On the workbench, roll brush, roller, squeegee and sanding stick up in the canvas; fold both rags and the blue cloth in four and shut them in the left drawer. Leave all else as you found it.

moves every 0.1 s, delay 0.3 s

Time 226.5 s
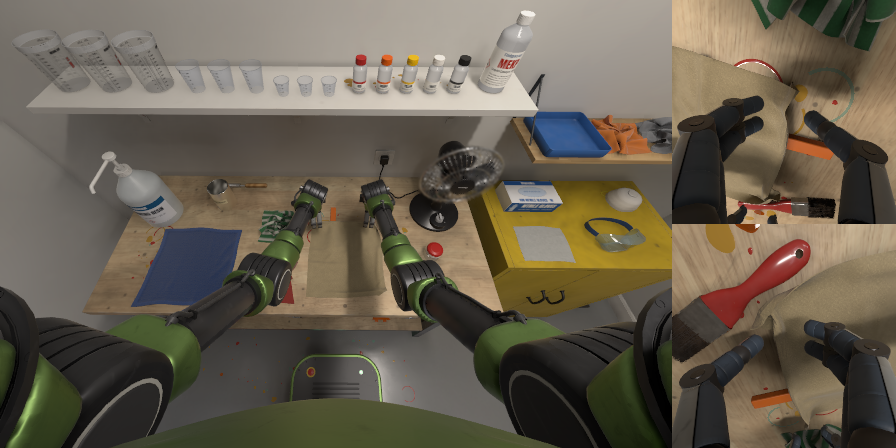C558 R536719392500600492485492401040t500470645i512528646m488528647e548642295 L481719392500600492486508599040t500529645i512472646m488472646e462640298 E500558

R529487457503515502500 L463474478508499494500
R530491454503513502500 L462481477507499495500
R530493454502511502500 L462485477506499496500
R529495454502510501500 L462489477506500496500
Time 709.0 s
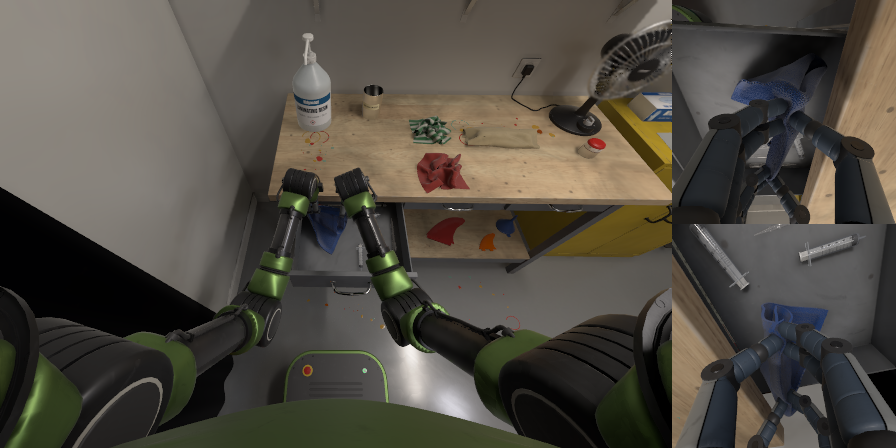C558 R511686377492600500481498402000t500490644i512503647m488505647e543650281 L484686382508600505506495600005t500514643i512492646m488493646e457651280 E500558

R500499496 L500499496
Lt500499500i500501501
R500499496 L500499497i500501500
L500499497i500501500
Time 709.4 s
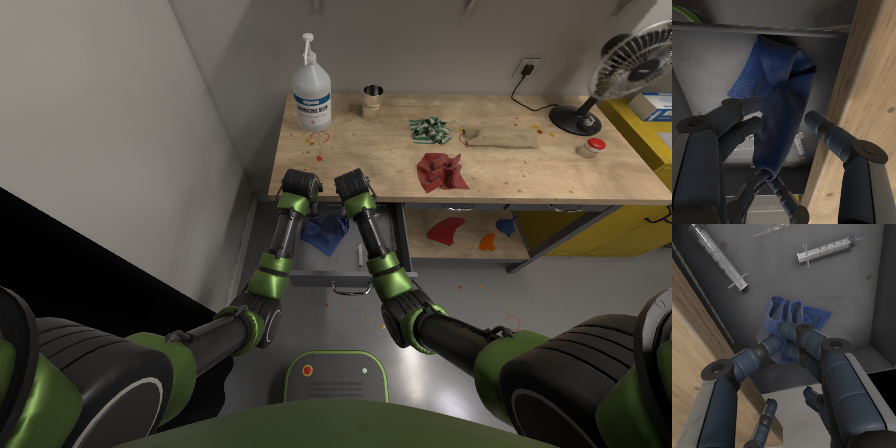C558 R511686376492600500481498402000t500490644i512503647m488505647e543650280 L484686381508600505506495600042t500530646i512471646m488471646e457651279 E500558

R500499497 L500499496
hold
R500499498
hold
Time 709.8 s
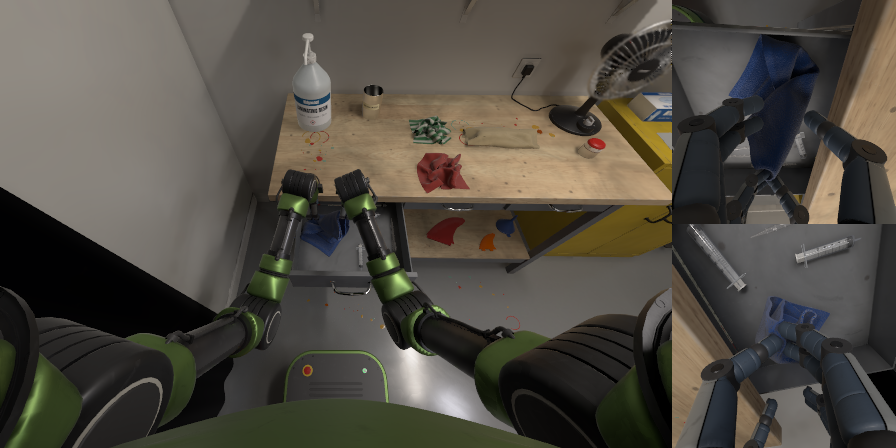C558 R511686375492600500481498402000t500490644i512503647m488505647e543650280 L484686380508600505506495600041t500529646i512472647m488471646e456651279 E500558

hold
hold
hold
hold
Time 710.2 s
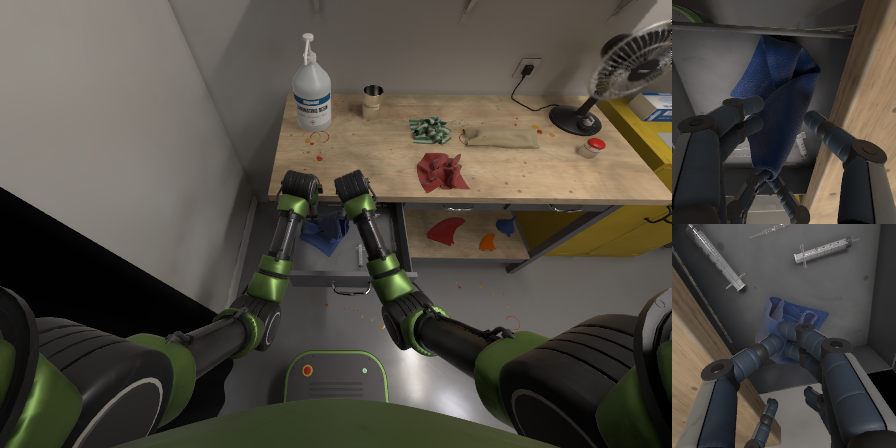C558 R511686375492600500481498402000t500490644i512503647m488505647e543650280 L484686380508600505506495600041t500529646i512472647m488471646e456651278 E500558

R499495496 L499494498500499500500
R498491494 L497489497500497500500
R496486492 L494483496500496500500
R495482491501500500500 L491480495500495500500
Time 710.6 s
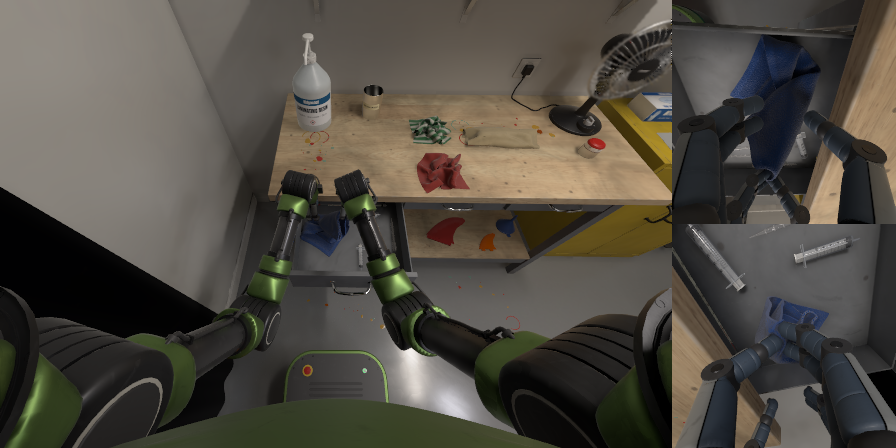C558 R511686375492600500481498402000t500490644i512503647m488505647e543650279 L484686380508600505506495600041t500529646i512472647m488471646e456651278 E500558

R493478491502500499500 L488478493500494501500
R491476492503500498500 L487479492500494501500
R490475494503500498500 L485482491500493501500
R490475495503499498500 L483485491501492502500
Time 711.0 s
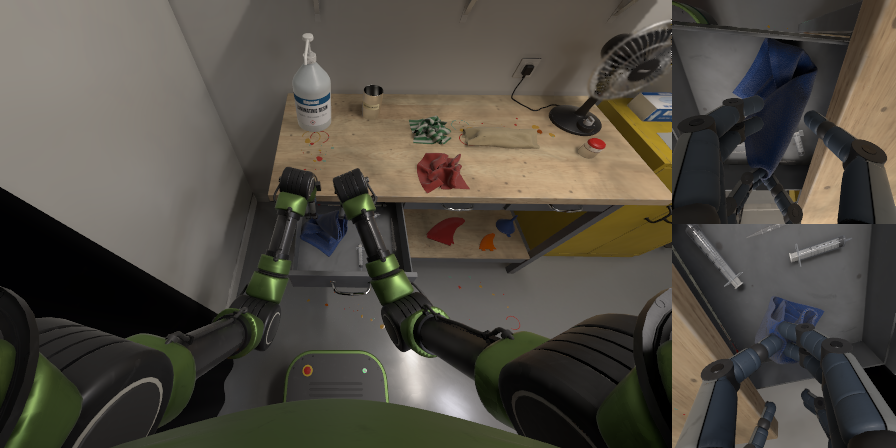C558 R510682373492600500481498402000t500490644i512503647m488505647e543651279 L482681379508600505502495600041t500529646i512472647m488471646e456651278 E500558

R490475495504499498500 L482486490501491502500
R490476495504499497500 L481487489501491502500
R490476496 L480488487500491502500
R491476496503500498500 L479490487500491503500
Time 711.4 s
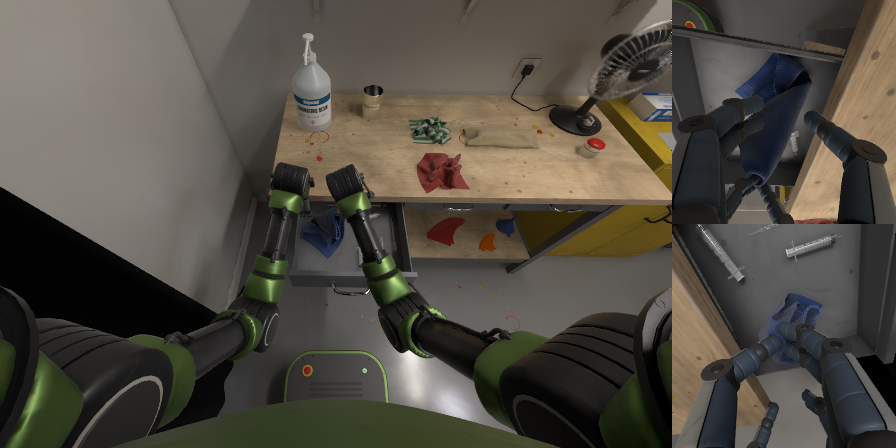C558 R507673371494600504481502402000t500490644i512503647m488505647e541650279 L477675376506600506493494600041t500529646i512472647m488471646e455652277 E500558

R492477497503500498500 L479491487500492503500
R493477497504500498500 L479492488500492502500
R493477497504500498500 L478493487500492502500
R493476497504500498500 L478494487501492502500
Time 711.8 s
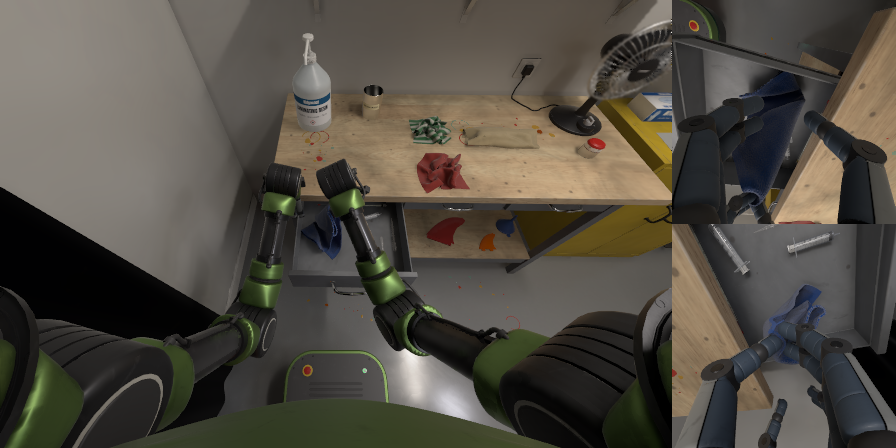C558 R504666370497600507482506402000t500490644i512503647m488505647e539649280 L470671373504600507484493598041t500529646i512472647m488471646e454653275 E500558

R493476496504500498500 L478495486501491503500
R493475497504500498500 L478496486501491502500
R494475497504500498500 L478498486501491502500
R494474497505500498500 L478499486502491502500
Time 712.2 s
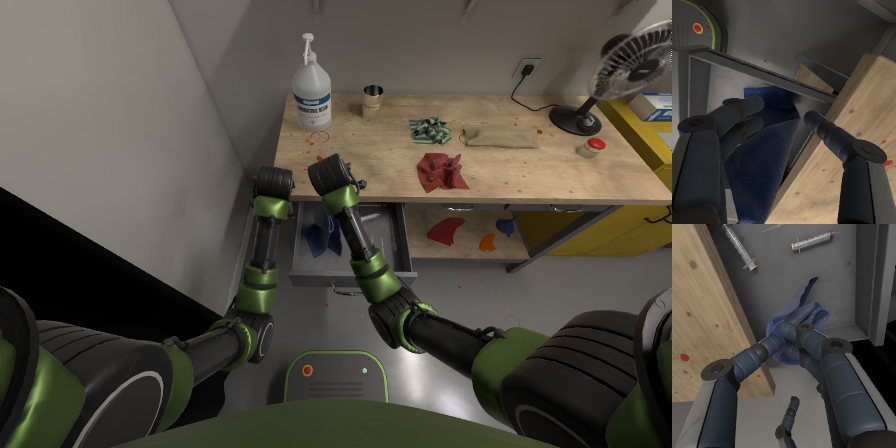C558 R501657369500599512482512402000t500490644i512503647m488505647e536648281 L462668368500600508473492596041t500529646i512472647m488471646e452654272 E500558

R494474497505500499500 L478499486502491502500
R495474498505500499500 L479499486502491501500
R496477498504500499500 L481499487502492501500
R496480498503500498500 L483500488502493501500
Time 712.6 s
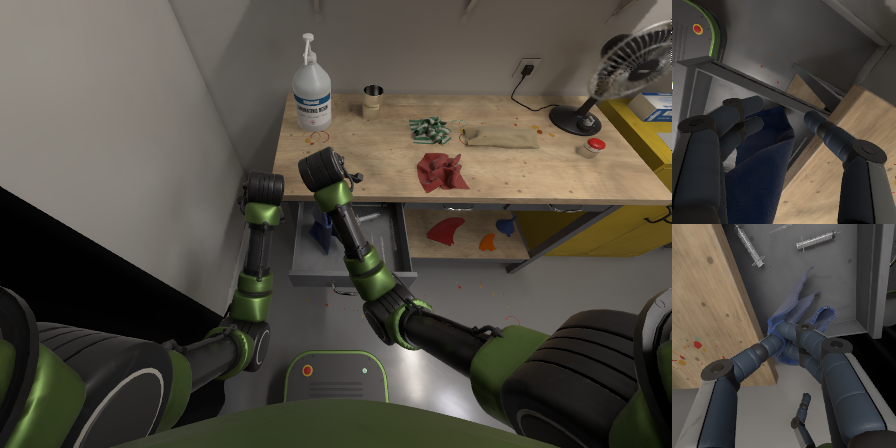C558 R499649368502598517483517403000t500490644i512503647m488505647e533647282 L454667364496599509463490592041t500529646i512472647m488471646e451655267 E500558

R497484498 L487499491502494501500
R498488499502501499500 L490500493501496501500
R500492499 L495499495
hold
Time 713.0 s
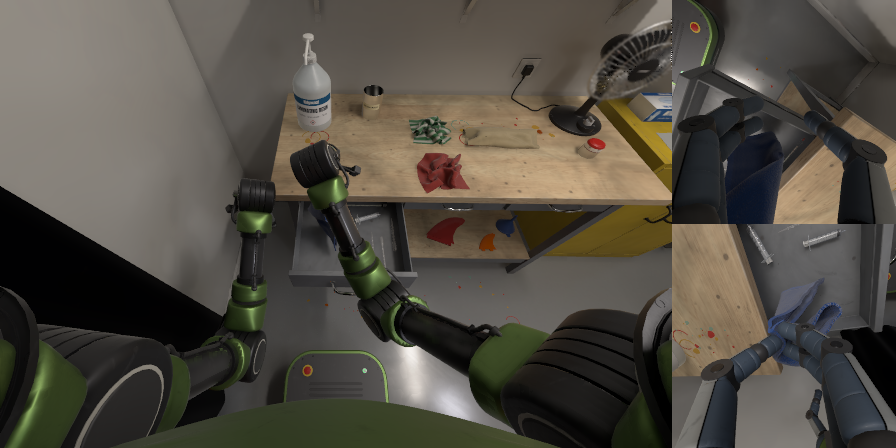C558 R497640368503597522483523404000t500490644i512503647m488505647e530645284 L447667360495599512454487588041t500529646i512472647m488471646e449656263 E500558

hold
hold
hold
hold
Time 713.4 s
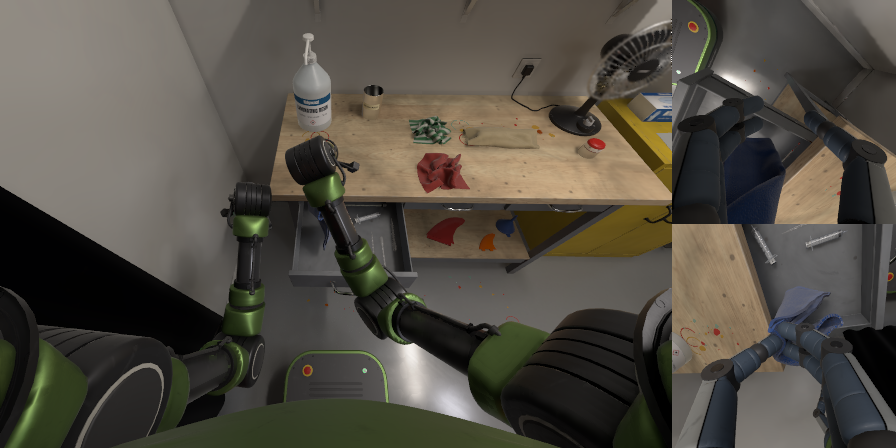C558 R496637368505597524483524405000t500490644i512503647m488505647e529644285 L444667358493599512451486586041t500529646i512472647m488471646e449657261 E500558

hold
hold
L502499499
hold
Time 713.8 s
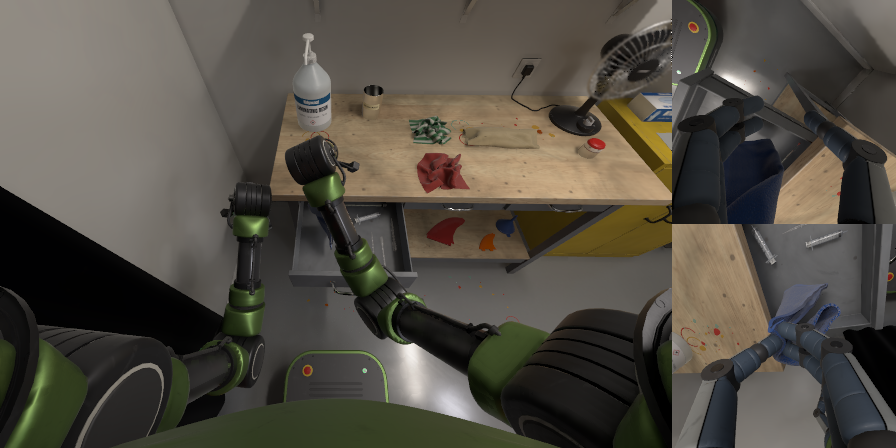C558 R496637368505597524483524405000t500490644i512503647m488505647e529644285 L444667358493599512451486586041t500529646i512472647m488471646e449657261 E500558

hold
hold
hold
hold
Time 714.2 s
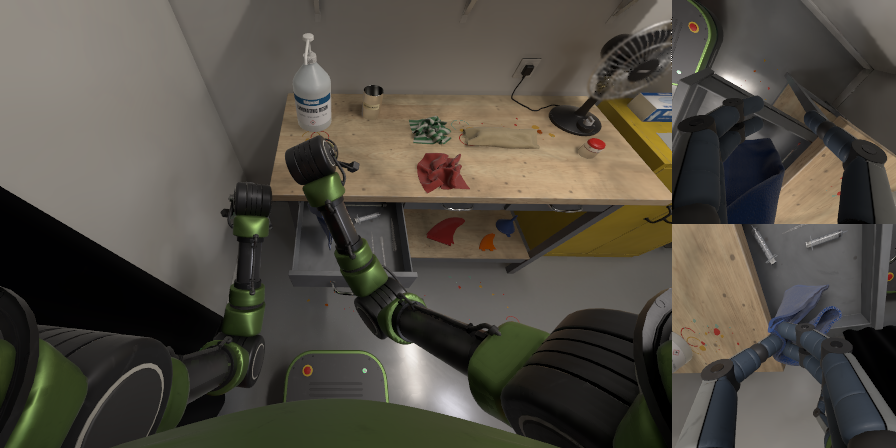C558 R496637368505597524483524405000t500490644i512503647m488505647e529644285 L444667358493599512451486586041t500529646i512472647m488471646e449657261 E500558

hold
hold
hold
hold
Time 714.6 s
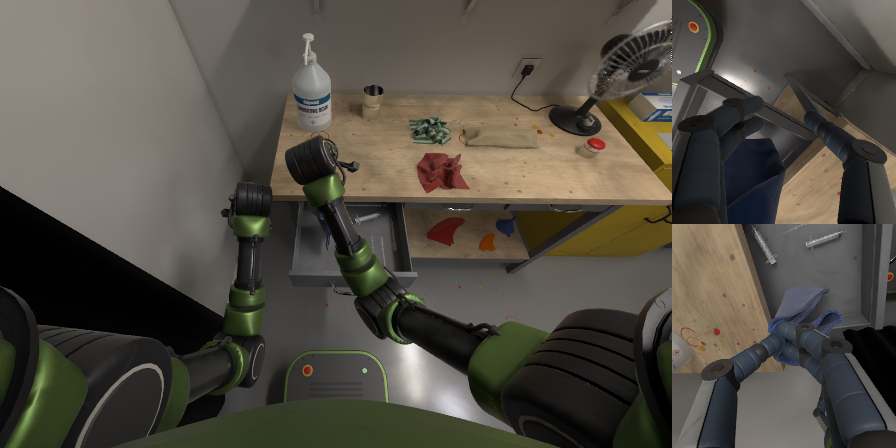C558 R496637368505597524483524405000t500490644i512503647m488505647e529644285 L444667358493599512451486586041t500529646i512472647m488471646e449657261 E500558

hold
hold
hold
hold
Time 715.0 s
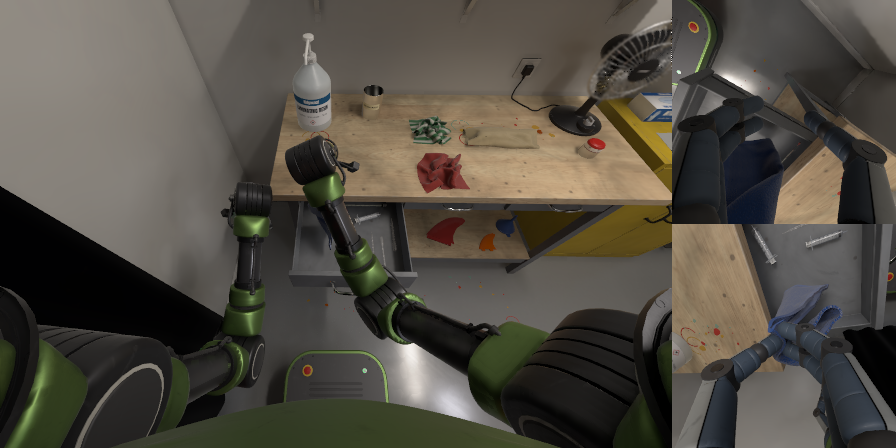C558 R496637368505597524483524405000t500490644i512503647m488505647e529644285 L444667358493599512451486586041t500529646i512472647m488471646e449657261 E500558

hold
hold
hold
hold
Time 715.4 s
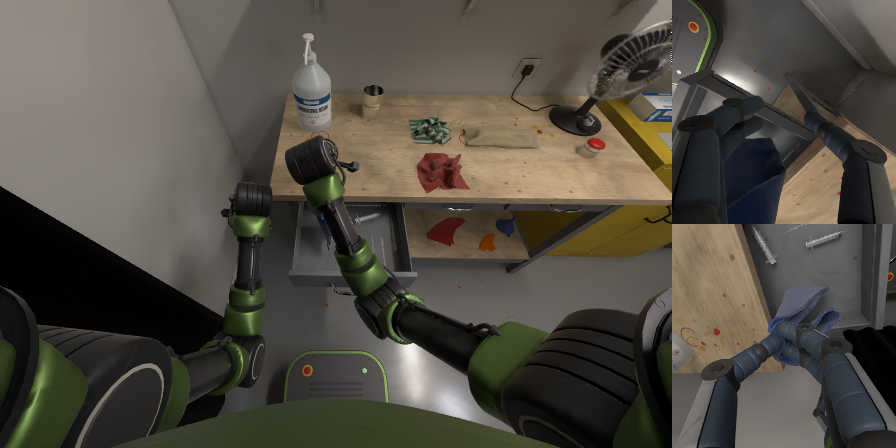C558 R496637368505597524483524405000t500490644i512503647m488505647e529644285 L444667358493599512451486586041t500529646i512472647m488471646e449657261 E500558

hold
hold
hold
hold
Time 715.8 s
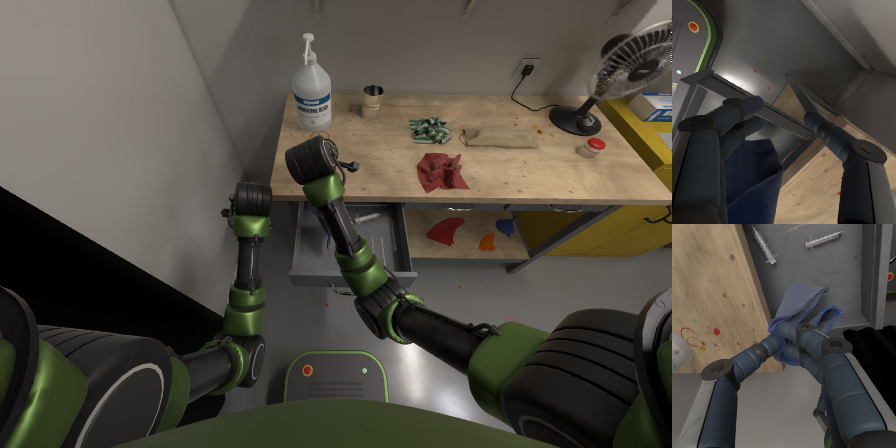C558 R496637368505597524483524405000t500490644i512503647m488505647e529644285 L444667358493599512451486586041t500529646i512472647m488471646e449657261 E500558

hold
hold
hold
hold
